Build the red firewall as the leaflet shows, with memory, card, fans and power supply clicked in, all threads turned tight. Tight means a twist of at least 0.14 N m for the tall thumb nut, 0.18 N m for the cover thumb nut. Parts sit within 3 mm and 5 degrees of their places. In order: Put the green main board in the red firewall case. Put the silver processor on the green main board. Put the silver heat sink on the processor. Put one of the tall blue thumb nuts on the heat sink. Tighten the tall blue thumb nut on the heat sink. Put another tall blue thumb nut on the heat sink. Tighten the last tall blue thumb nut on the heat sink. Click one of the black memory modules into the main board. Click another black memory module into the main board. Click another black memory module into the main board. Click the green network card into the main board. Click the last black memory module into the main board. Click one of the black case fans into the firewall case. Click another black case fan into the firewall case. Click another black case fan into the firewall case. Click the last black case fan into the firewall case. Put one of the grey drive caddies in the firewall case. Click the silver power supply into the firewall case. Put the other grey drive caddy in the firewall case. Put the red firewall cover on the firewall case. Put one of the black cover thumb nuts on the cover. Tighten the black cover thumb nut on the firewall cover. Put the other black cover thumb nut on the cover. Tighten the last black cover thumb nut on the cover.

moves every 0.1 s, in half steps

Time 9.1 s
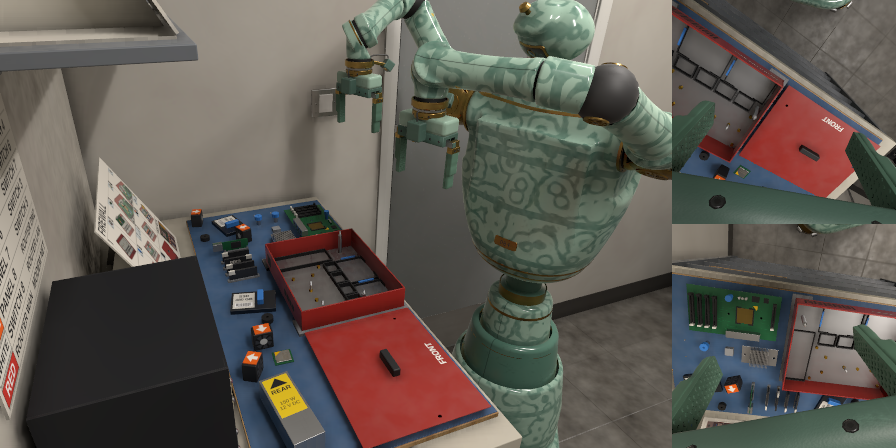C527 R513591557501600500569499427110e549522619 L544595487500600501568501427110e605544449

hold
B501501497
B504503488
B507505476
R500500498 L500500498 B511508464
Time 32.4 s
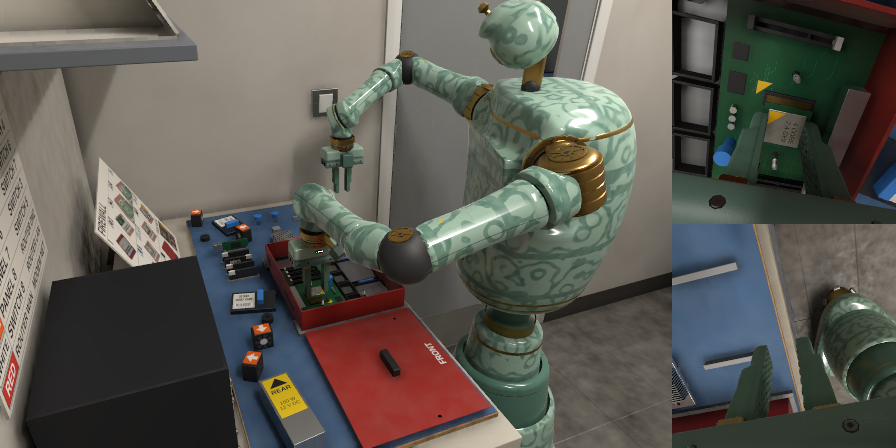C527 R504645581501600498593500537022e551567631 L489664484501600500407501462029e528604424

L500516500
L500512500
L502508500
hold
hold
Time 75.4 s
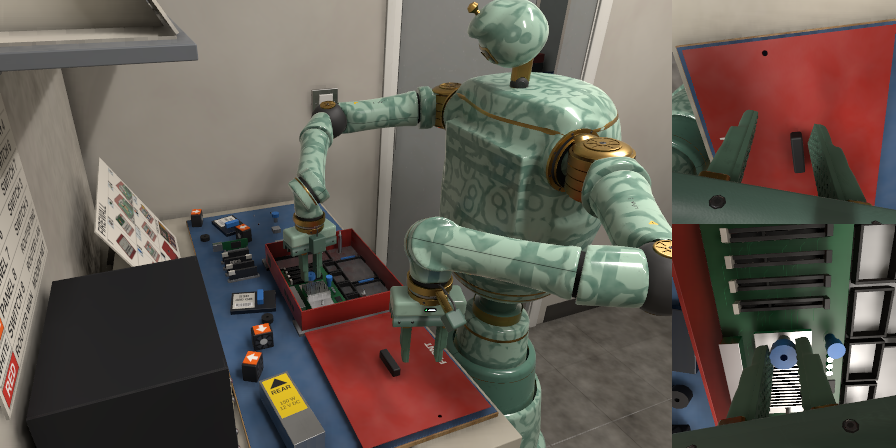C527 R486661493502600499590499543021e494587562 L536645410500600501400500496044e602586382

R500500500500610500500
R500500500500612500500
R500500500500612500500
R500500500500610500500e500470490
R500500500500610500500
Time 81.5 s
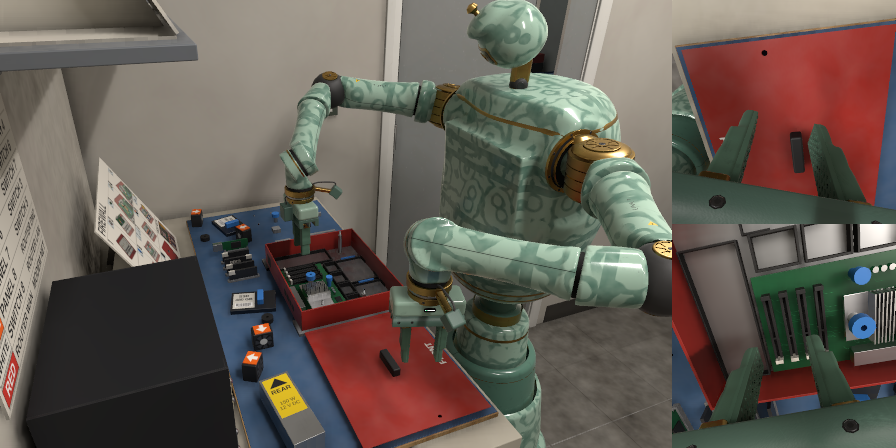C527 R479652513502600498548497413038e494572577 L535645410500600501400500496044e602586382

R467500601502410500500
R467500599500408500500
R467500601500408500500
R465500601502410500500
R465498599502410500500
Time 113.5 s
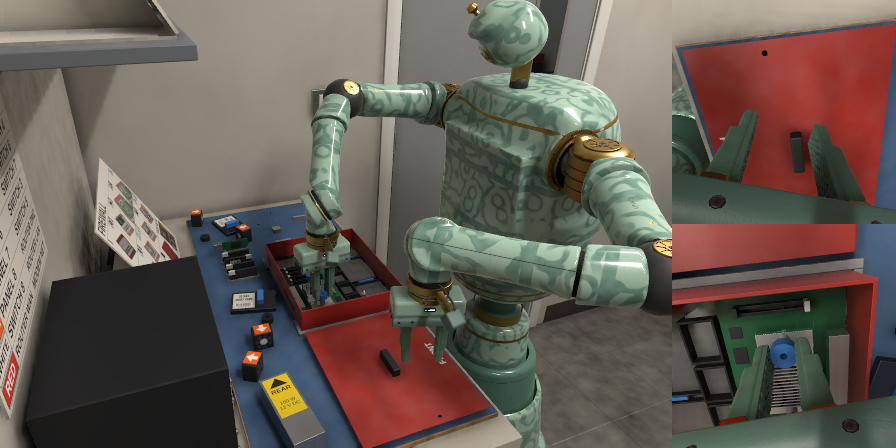C527 R494661474502600499411501455020e503568536 L535645410500600501400500496044e602586382

hold
hold
R502500500500452500510
R502500500500406500509
R500500500500386500500
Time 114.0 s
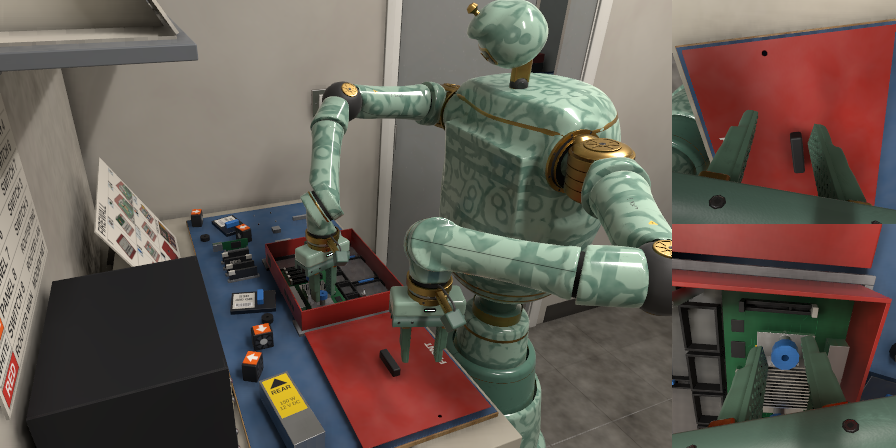C527 R494661474502600499430501429029e502571537 L535645410500600501400500496044e602586382

R500498502500386500500
R500498502500386500500
R500500500500386500500
R500500500500388500500
R502500500500388498500
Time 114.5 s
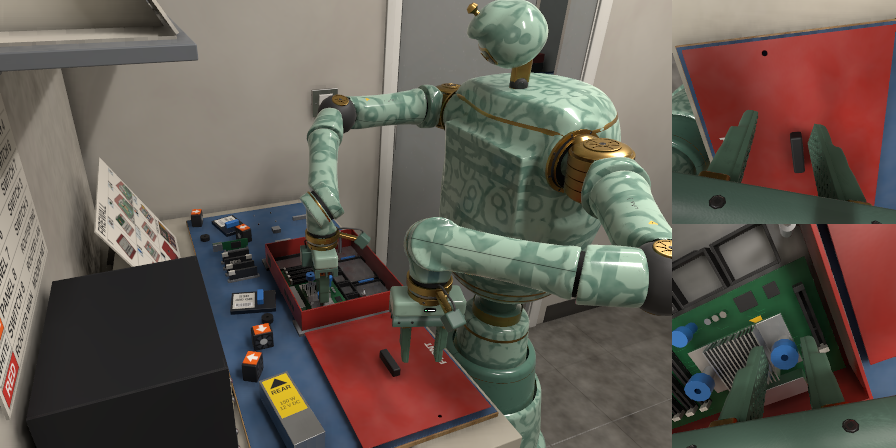C527 R494661474502600499528499404029e499579542 L535645410500600501400500496044e602586382

R502500500500386498500e498520508
R500500500500386500500
R500498500500386500500
R502500502500394500500
R500500500500434500500
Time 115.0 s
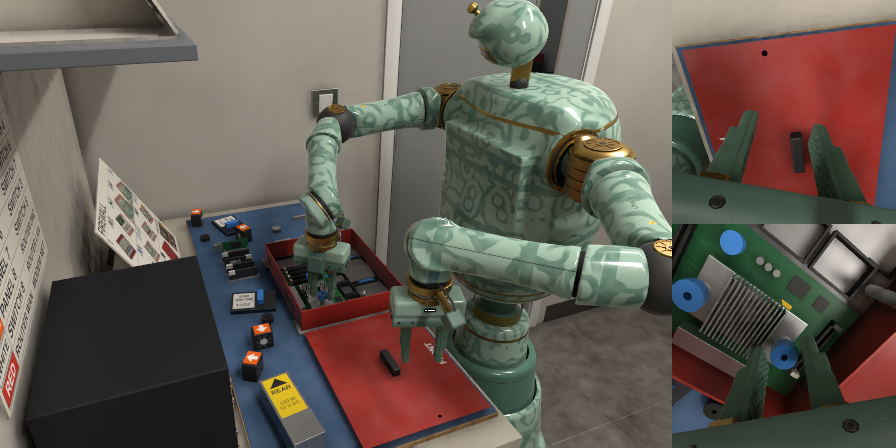C527 R494661474503600499597497476029e499586544 L535645410500600501400500496044e602585382

R500500500500476500500
hold
hold
R500500502500544500472
R500500502500584500500
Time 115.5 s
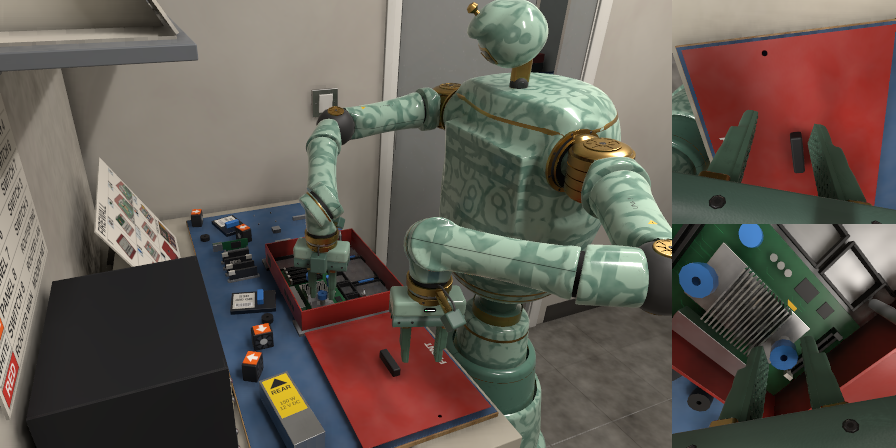C527 R494661474503600499597497475026e499586544 L535645410500600501400500496044e602585382

R502498500500600502500
R500498500500602502500
R500498500500600500500
R500498500500600500500e504470488
R500498500500600500500
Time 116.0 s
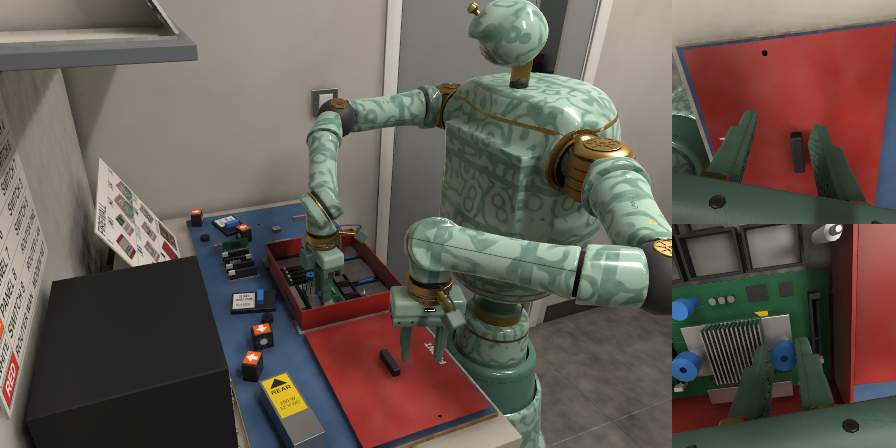C527 R494661474502600499538498407020e499580542 L535645410500600501400500496044e602585382

R500498500500596500500
R500498502500560500500
R500498502500524500500
hold
hold
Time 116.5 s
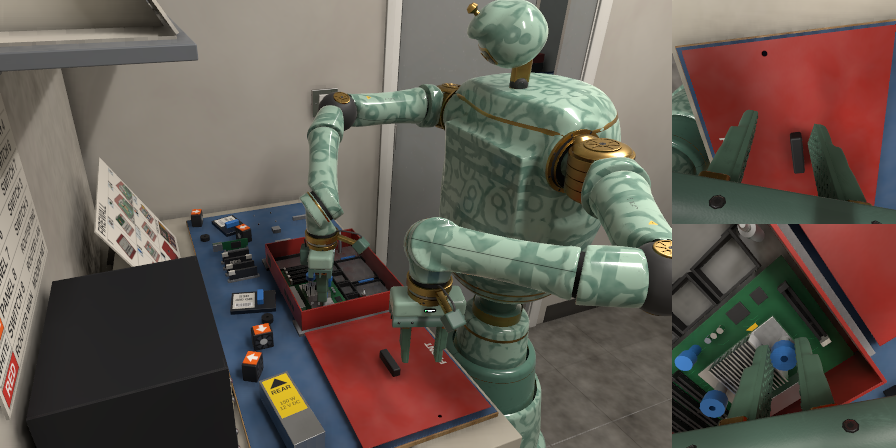C527 R494661474503600499493499400020e500576540 L535645410500600501400500496044e602586382

R500498502500502502510 L502484502
R500494502500502502509 L500466502
R500480500500500500500 L500442502
R500462500 L500420500
R496434504 L502408500
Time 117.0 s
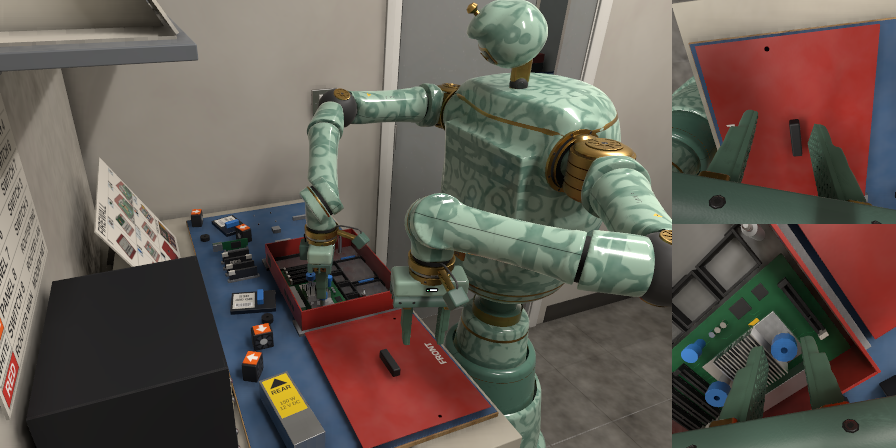C527 R493657474502600499493499400029e500574541 L535633410500600501400500496044e602581381

R488410510500496500500 L502402502
R467406523500490500500 L500404504
R447416537500486500490 L498414506
R429432546500482498500 L498434504
R419448554502480498500 L500456502
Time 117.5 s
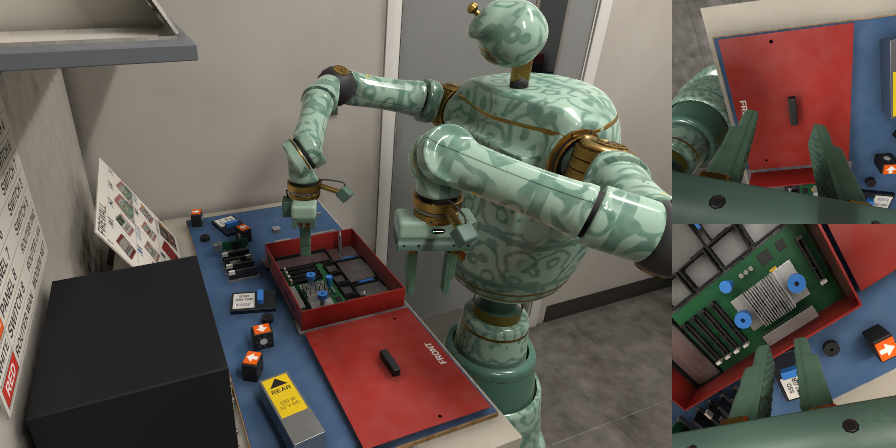C527 R482635481502600498503498400019e498563551 L535610411500600501400500496044e600571382

R415460556502478500500 L500480502
R412466558500478500500
R412470560500476500500
R412472560500476500500
R414474558500478502500 L502498500
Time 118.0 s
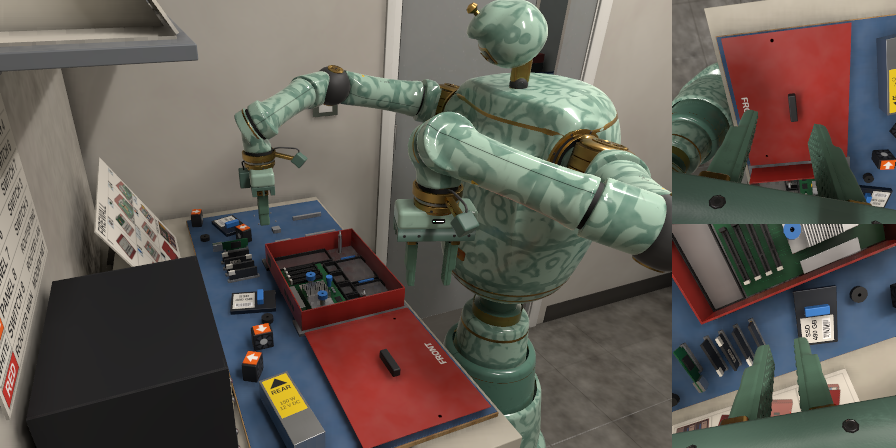C527 R458626497503600498525497403019e496565558 L535607411500600501400500496044e600570383

R419476554500480502500
R437482540502484502500
R459488527502488502500
R482494512
hold
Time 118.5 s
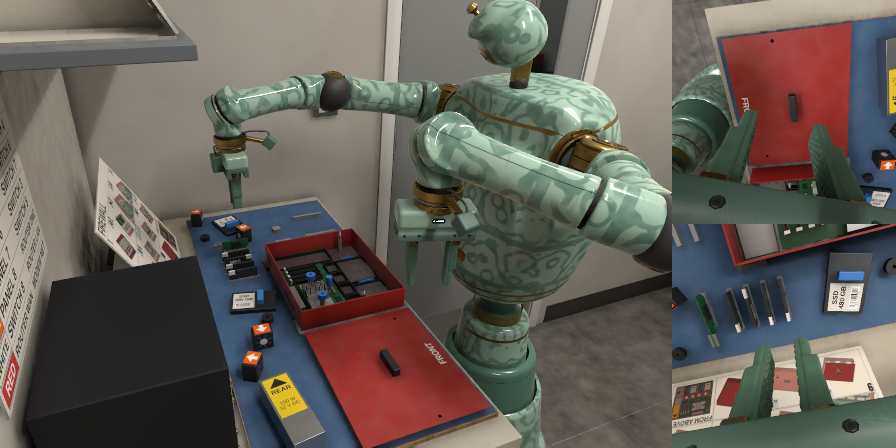C527 R444622506502600498537498407019e496568556 L535607411500600501400500496044e600570383

R500498500
hold
L500500500
R500508498e498510500 L500508500e498510500
R500520498e494530504 L500520500e496524498
R500536500500500498500e488548508 L500534500e494536496
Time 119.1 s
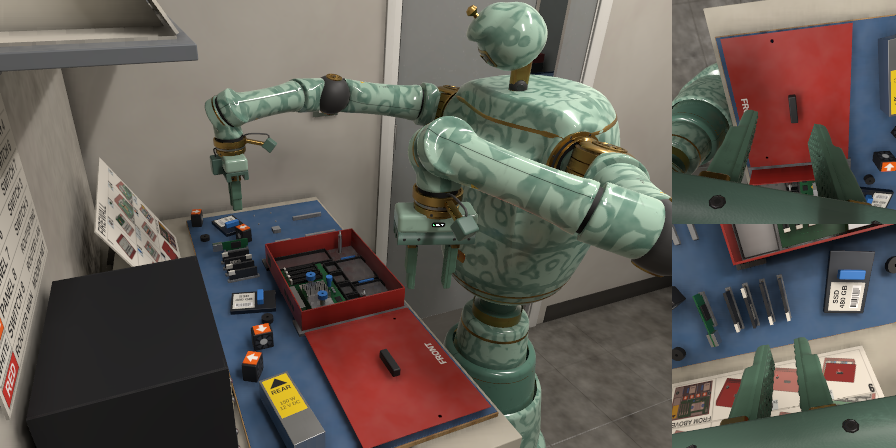C527 R443624506501600498537498407019e495571556 L535609411500600501400500496044e599573382

R500546502e486556512 L498544500e494546494
R500550500e486558512 L500548500500500498500e494552494
R500542500e486550510 L500542500e494546494
R500536500e488544510 L502534500e496540494
R500536500e486542510 L502534500e496542494
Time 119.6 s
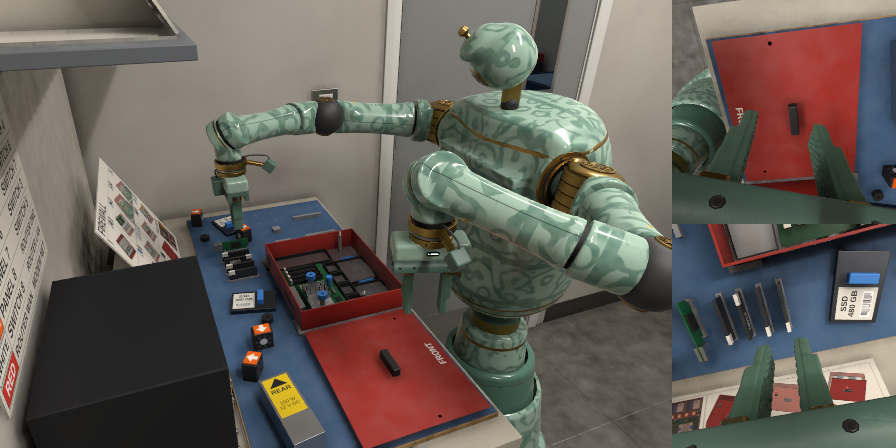C527 R443636506502600498537498407019e492585559 L535621411501600501400501496044e598585381

R500542500e486548512 L500542500e494548494
R500540500e486546512 L500540502e494546494
R502538500e486544512 L500538502e494544494
R502538502e486544512 L502538500e494546494
R500538500e486542510 L502538500e496544494
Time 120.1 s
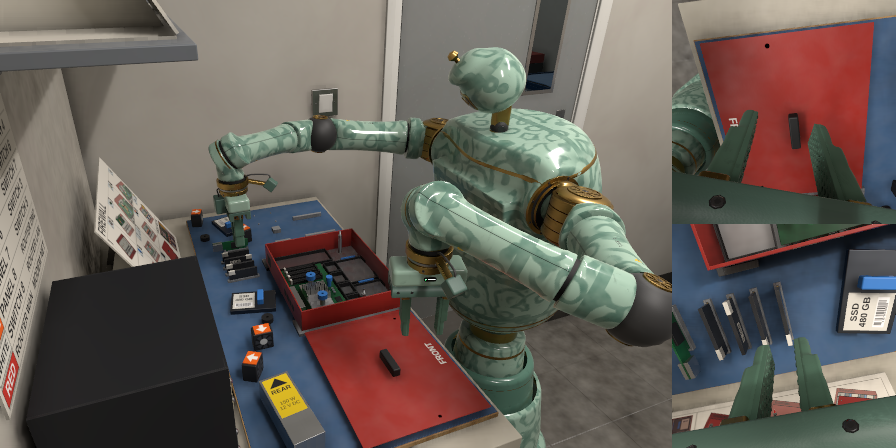C527 R443647506502600499537498407019e488598562 L535632411501600501400501496044e597597379

R500538500e486542510 L502540500e496544494
R502538502e486542512 L502538500e494546494
R502534502e486540512 L502534502e494544494
R502532500e486538512 L502534502e494542494
R502528500e486534512 L502528502e492542494
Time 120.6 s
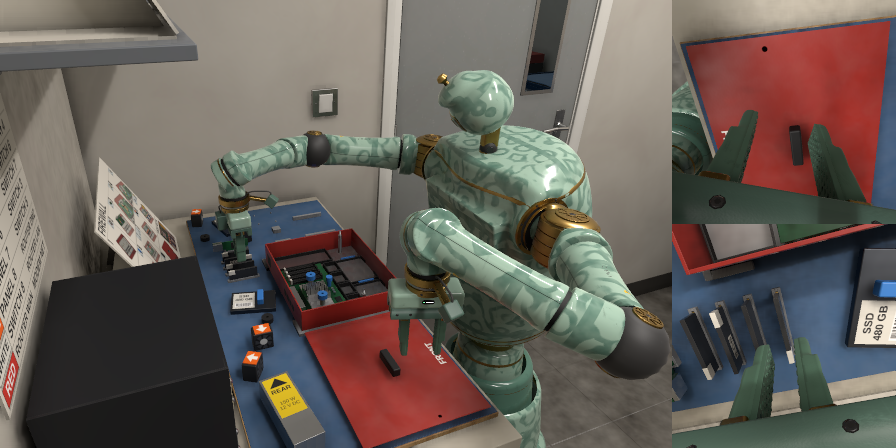C527 R443657506502600498537498407019e484609565 L535643411501600501400501496044e595609377

R502516500e488524510 L502518502500500502500e494536496
R502502500500500502500 L502504500
hold
hold
R502502502
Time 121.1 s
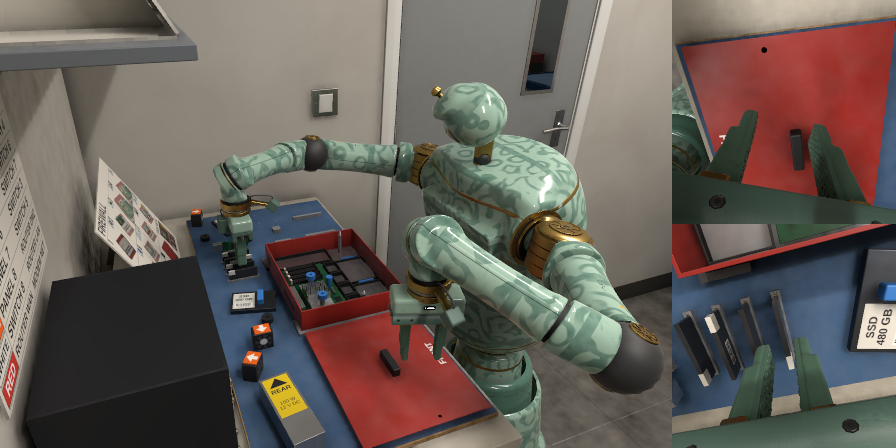C527 R444659506501600498537498407019e482611567 L536644411500600501400500496044e595614376

hold
R500504500
R502520500
R504534502500500498500
R502534502
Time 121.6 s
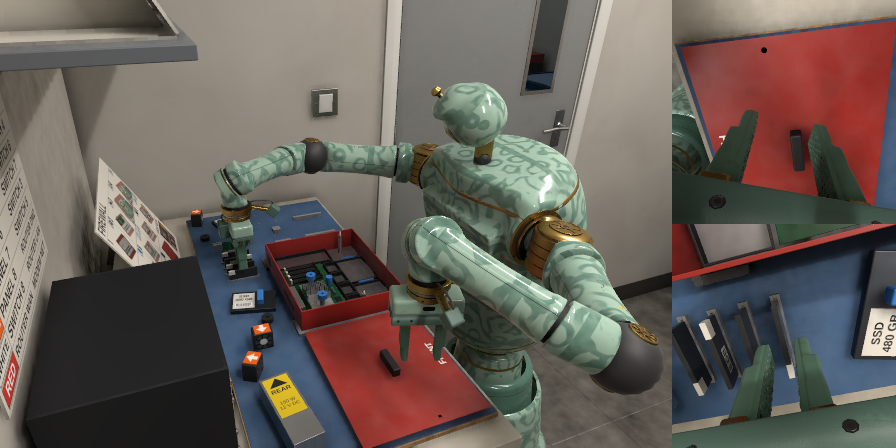C527 R444663506502600499537498407019e482614567 L535645411500600501400500496044e595614376

R502526500
R502512500
hold
hold
R502500500500500500481
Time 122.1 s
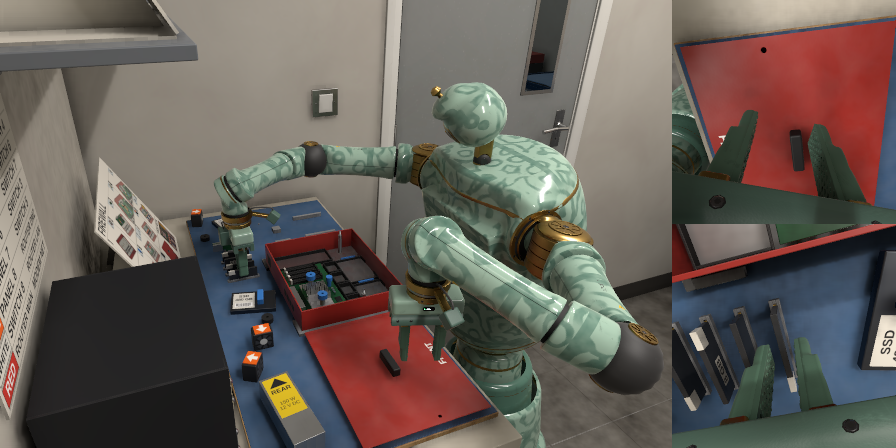C527 R444666506502600499537498407019e482616567 L535645411500600501400500496044e595614376

hold
hold
hold
hold
hold
R500486500
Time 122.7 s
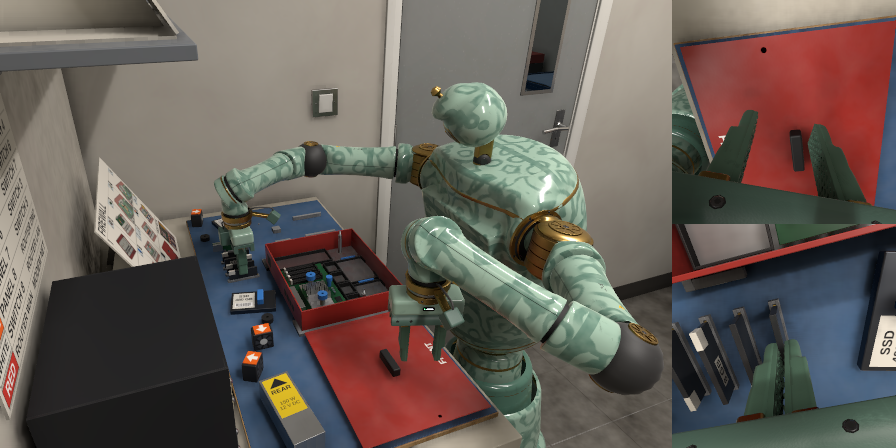C527 R444666506502600499537498407004e482616567 L535645411500600501400500496044e595614376

R502470500
R508448500
R520432499
R542430493
R566440490
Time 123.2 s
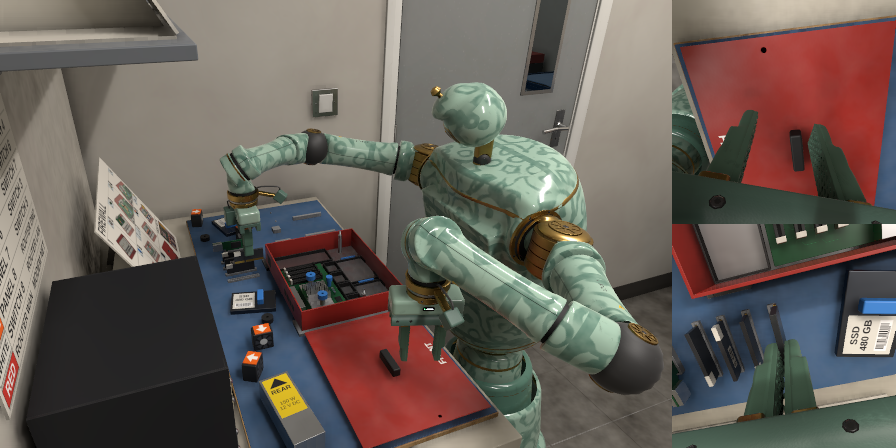C527 R450651505502600499537498407004e483607568 L535645411500600501400500496044e595614376

R586460488
R598480487
R602496485
R600508485
R586528486
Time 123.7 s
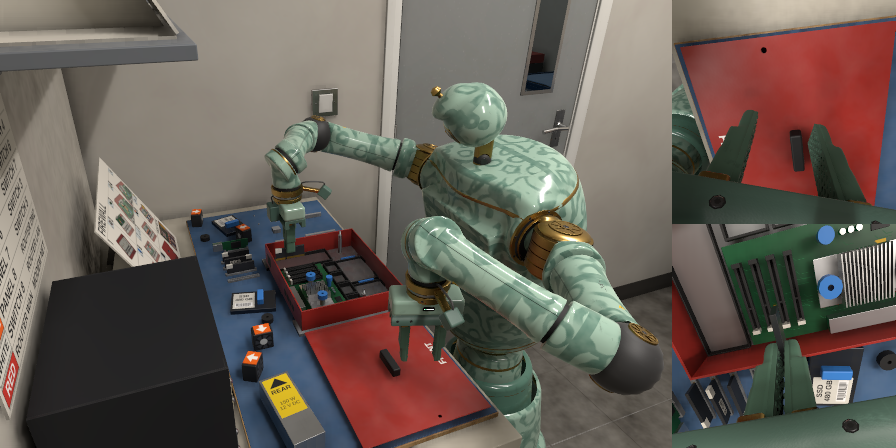C527 R476649501502600499537499407004e485600573 L535645411500600501400500496044e595614376

R568544490
R540548493
R516540498
R504522500
hold
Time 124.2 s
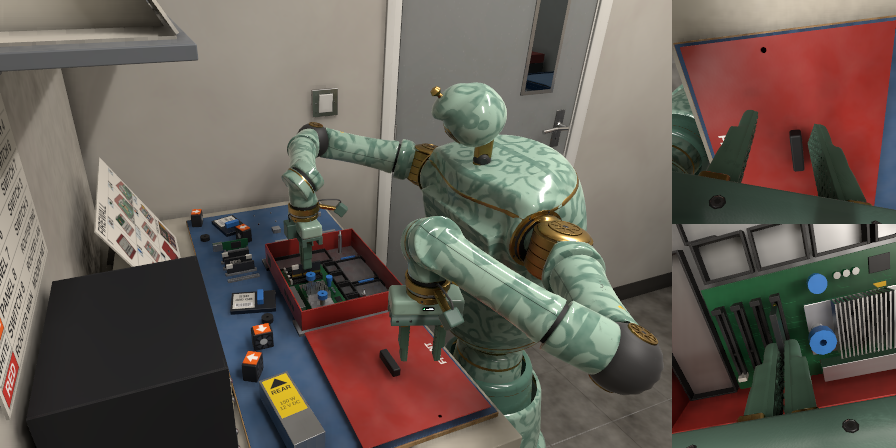C527 R483658500503600499537498407004e484604573 L535645411500600501400500496044e595614376

hold
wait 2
R500504500
R500508500
R500512500
R500514502
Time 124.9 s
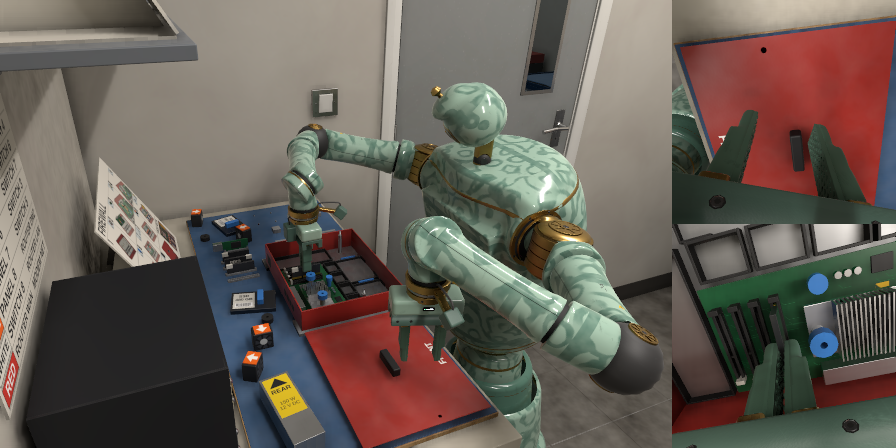C527 R483660500503600499537498407004e483605573 L535645411500600501400500496044e595614376

R500512502
R500508500
R500508500
hold
hold
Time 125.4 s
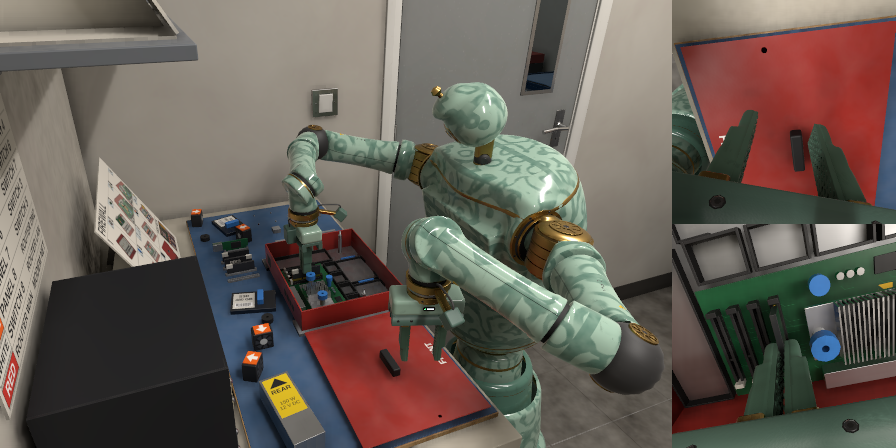C527 R483661500503600499537498407004e483606573 L535645411500600501400500496044e595614376

hold
R500508502
R500512502
R500518502
R498522502
R498524502502498496500
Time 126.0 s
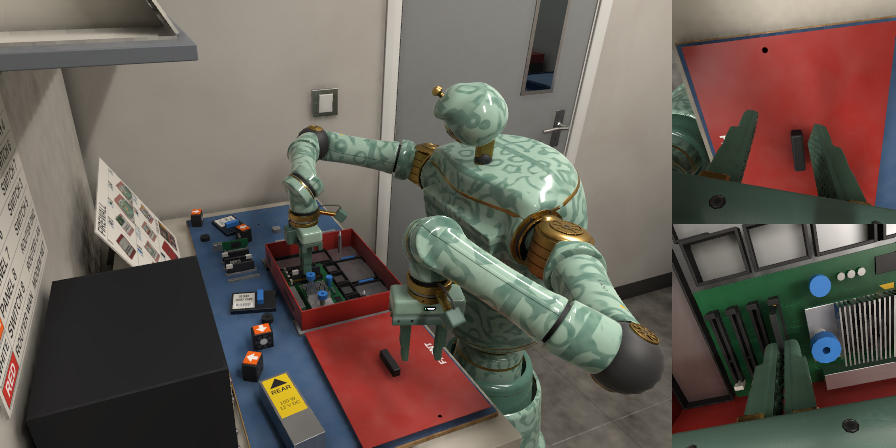C527 R483662500503600499537498407004e483607573 L536645411500600501400500496044e595614376

R498526502
R500528502500500502500
R500528502498500508500e498522508
R500528502500500500500e498522500
R498524502504500490500e498516494
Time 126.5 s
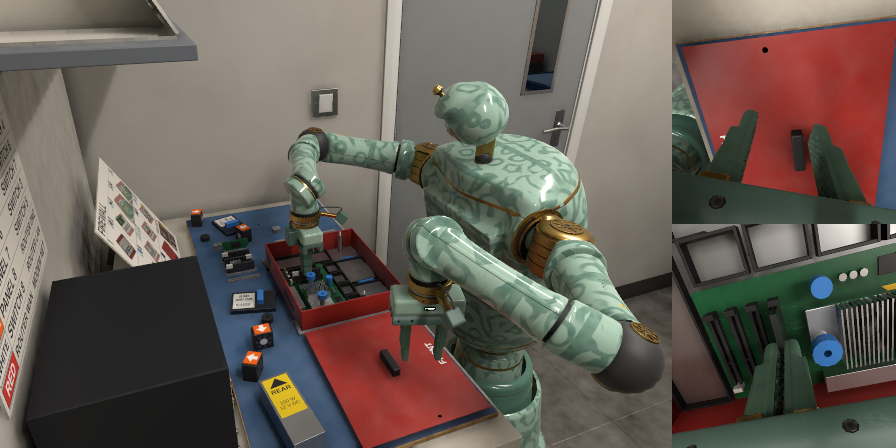C527 R483663500502600498537498407004e483608573 L536645411500600501400500496044e595613377

R498522502502500496500e498514498
R500520502498500508500
R500520502500500502500
R498520502504500492500
R500520502502500496500
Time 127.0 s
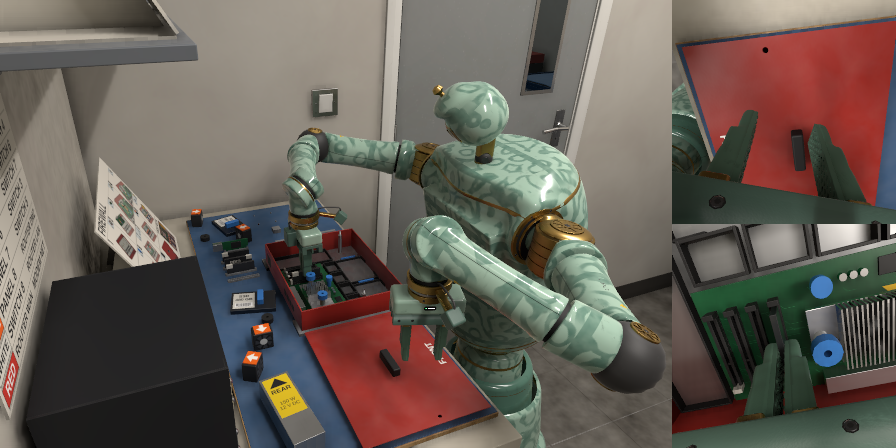C527 R483663500503600499537498407004e483608573 L536645411500600501400500496044e595613376

R500518502500500504500
R500512502
R500506502500500502500
R500500502
R500496502
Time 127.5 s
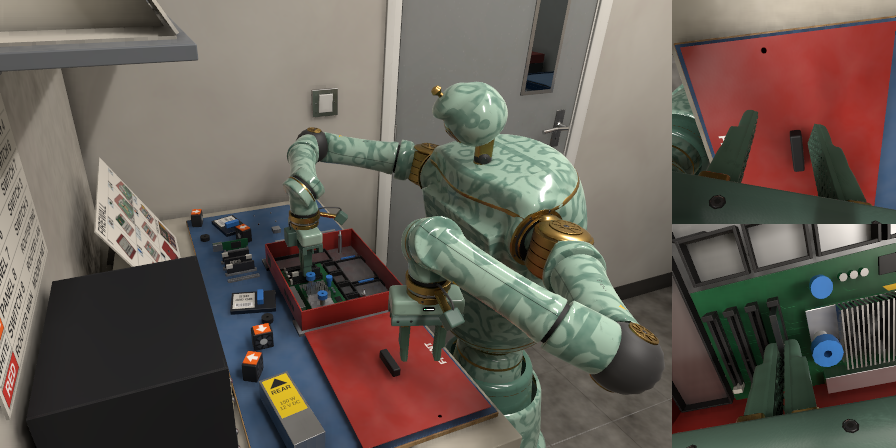C527 R483663500502600499537498407004e483608573 L535645411500600501400500496044e595614376

hold
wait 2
R500498502500500500510
R500498502500500500505
hold
hold
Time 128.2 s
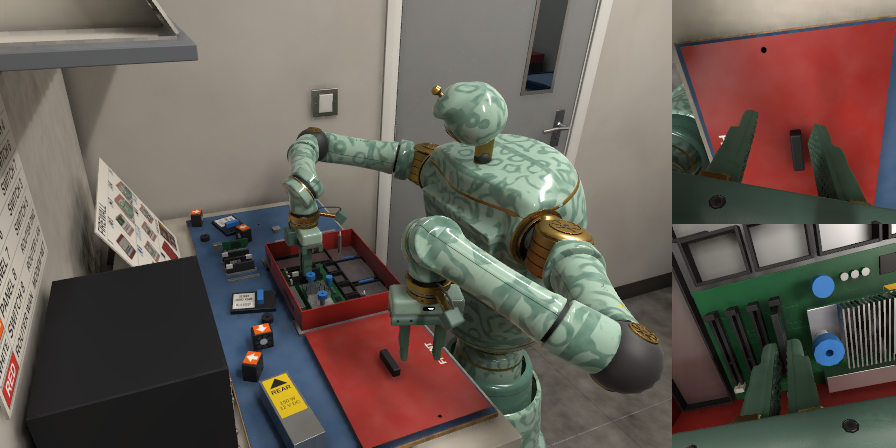C527 R483663501502600499537498407008e483608573 L535645411500600501400500496044e595613377

R500492500
R500480500
R498468502
R490456504
R468458511
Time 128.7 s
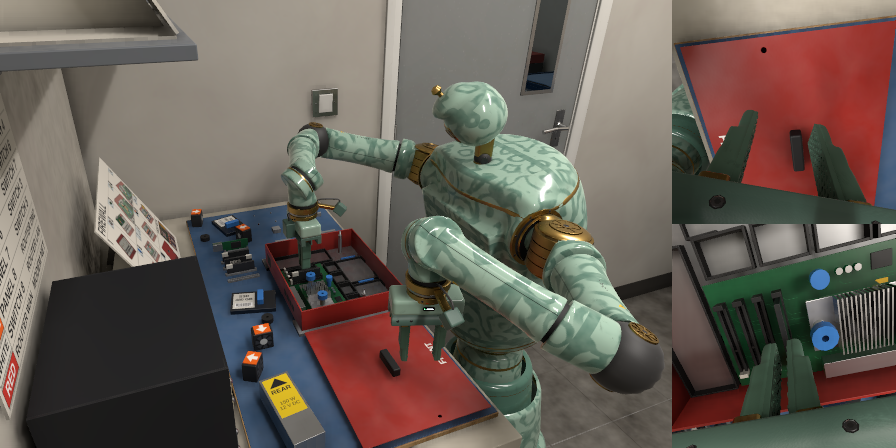C527 R482656501502600499537498407007e484604573 L535645411500600501400500496044e595613377

R437472520
R415486528500500498511
R405496532
R401500533
R401502533
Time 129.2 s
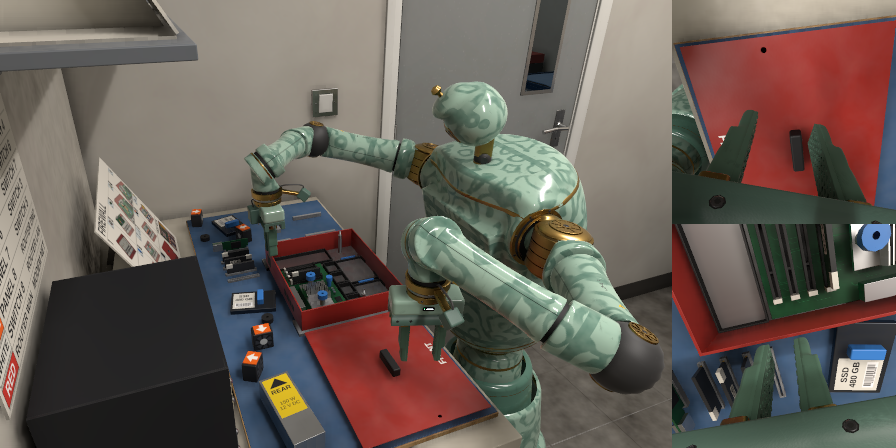C527 R459652507503600498537497407018e484605575 L535645411500600501400500496044e595613376

R409506530
R419514526
R442524519
R470532509
R490528504
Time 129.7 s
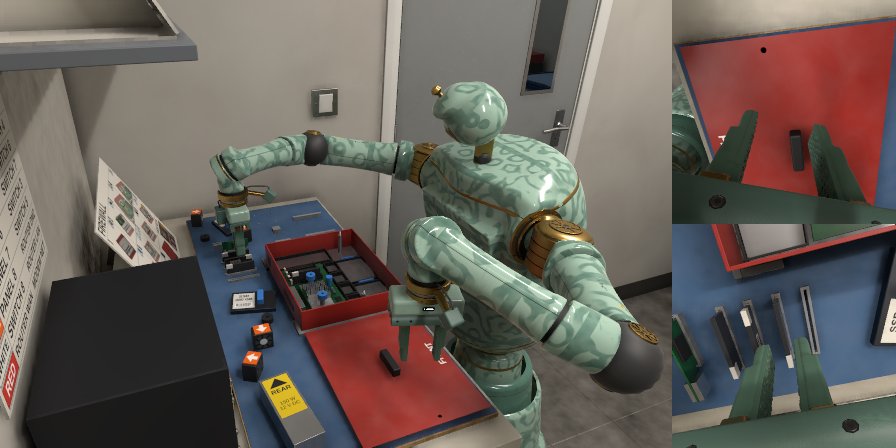C527 R441658513503600498537497407018e483610572 L535645411500600501400500496044e595613377

hold
R500502500500500502500
hold
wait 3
R502498500
hold
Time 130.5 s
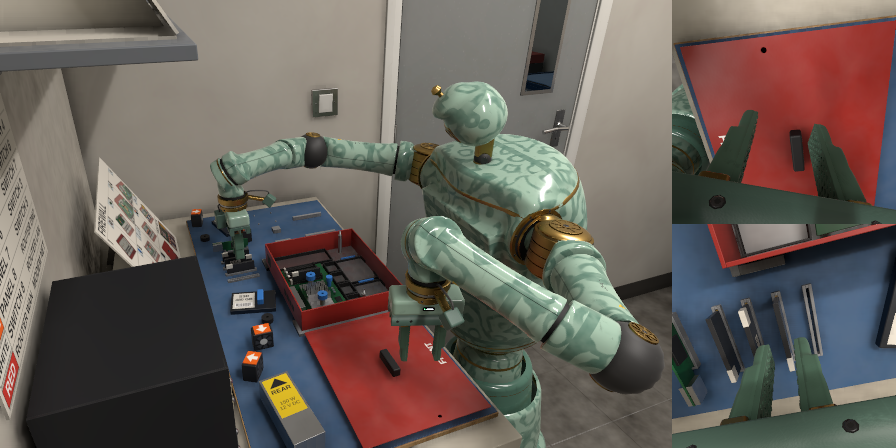C527 R441659513502600498537497407018e483611572 L535645411500600501400500496044e595613377

R502498500
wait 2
R502518500
R504534500
R502534500
R502526500
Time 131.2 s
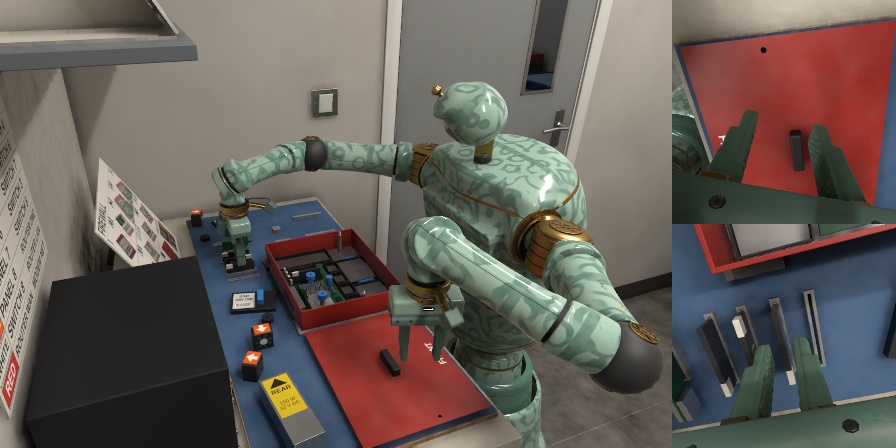C527 R441665513502600498537497407018e482614572 L535645411500600501400500496044e595613376

R502512500
hold
hold
R500500500500500500482
hold
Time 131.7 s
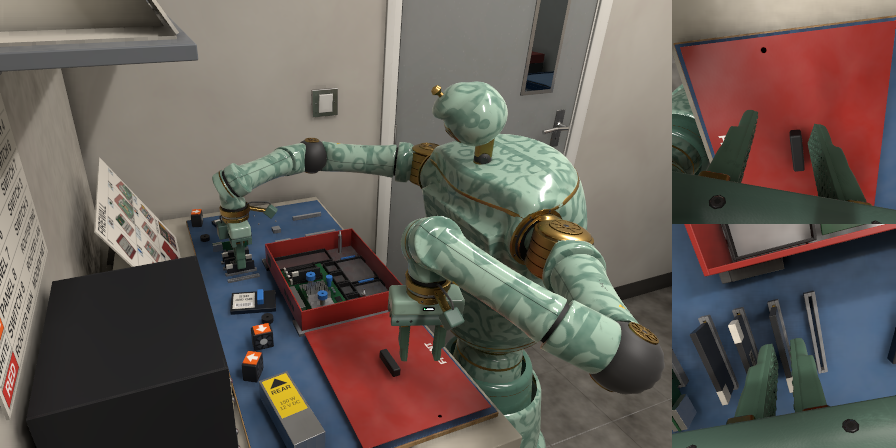C527 R441666513502600498537497407004e482615572 L535645411500600501400500496044e595613376

hold
hold
hold
hold
R502486500
R502470500
